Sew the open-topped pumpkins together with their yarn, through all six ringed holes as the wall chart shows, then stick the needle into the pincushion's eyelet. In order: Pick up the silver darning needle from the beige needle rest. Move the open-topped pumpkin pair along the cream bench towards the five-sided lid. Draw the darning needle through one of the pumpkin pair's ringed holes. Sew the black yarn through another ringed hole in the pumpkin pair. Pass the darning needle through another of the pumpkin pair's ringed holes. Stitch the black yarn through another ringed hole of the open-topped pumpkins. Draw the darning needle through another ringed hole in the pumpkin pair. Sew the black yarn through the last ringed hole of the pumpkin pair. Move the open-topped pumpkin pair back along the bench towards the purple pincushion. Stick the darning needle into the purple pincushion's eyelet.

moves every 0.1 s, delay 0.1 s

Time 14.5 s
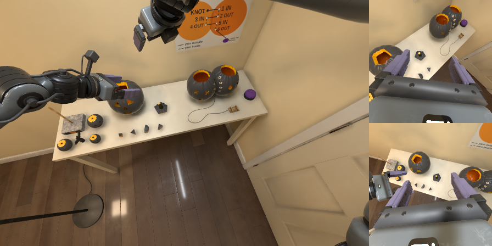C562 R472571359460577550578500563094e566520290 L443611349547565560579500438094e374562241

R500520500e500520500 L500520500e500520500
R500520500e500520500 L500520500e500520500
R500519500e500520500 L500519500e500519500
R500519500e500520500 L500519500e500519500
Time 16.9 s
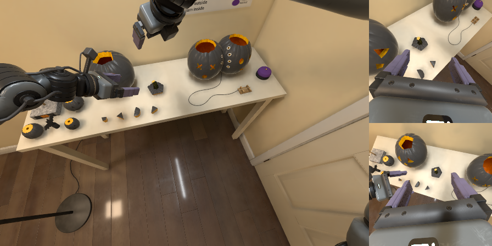C562 R472570359460577550578500563094e566519290 L443609349547564560579500438094e374561241

hold
hold
hold
B501498495
B502493483
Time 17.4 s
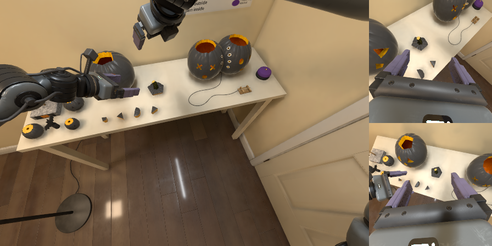C562 R472570359460577550578500563094e567519290 L443609349547565560579500438094e374561241

B503486469
B504480455
B505476444
B506473436
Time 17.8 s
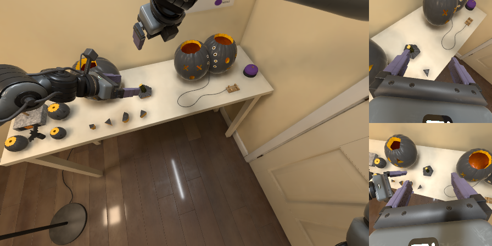C562 R472570359460577550578500562094e570519289 L443609349547565560579500438094e377561245

B506470431
B506469430
B505470431
B505472436
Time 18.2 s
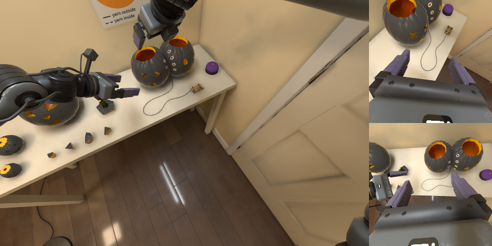C562 R472570359460577550578500563094e570519289 L443609349547565560579500438094e377561245

B505476444
B504481455
B503487468
B502493483
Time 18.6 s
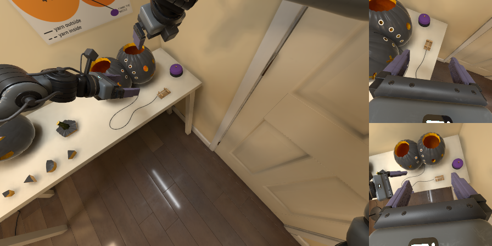C562 R472570359460577550578500563094e568520289 L443609349547565560579500438094e375561242

hold
hold
hold
hold
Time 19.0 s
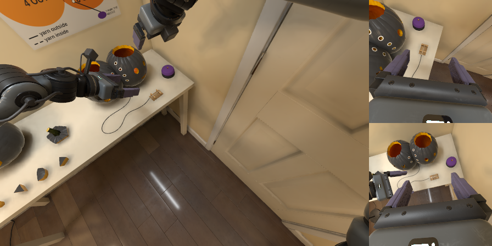C562 R472570359460577550578500563094e566519290 L443609349547565560579500438094e374561241

hold
hold
hold
L502507506500501500460
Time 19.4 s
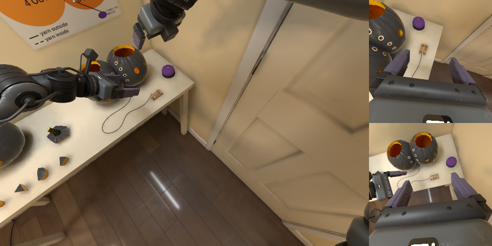C562 R472570359460577550578500563094e566519290 L443609349547565560579500438094e374561241

L504516514501502499460
L507527524501504499460
L509537532501506499500
L510542535502506499500
